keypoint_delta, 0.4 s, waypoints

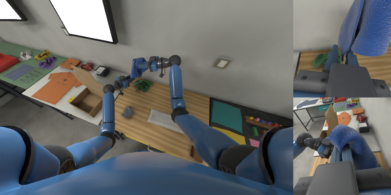R -39 430 554, -91 32 26, 27 -1 96, 8. L -118 568 580, 61 23 76, 78 0 -63, 23. Base. Head 0 56. Camera 1662, 0 83 56, 100 0 0

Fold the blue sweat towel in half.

R500500500501499504498499495 L504502501488500510510500492 B500500500
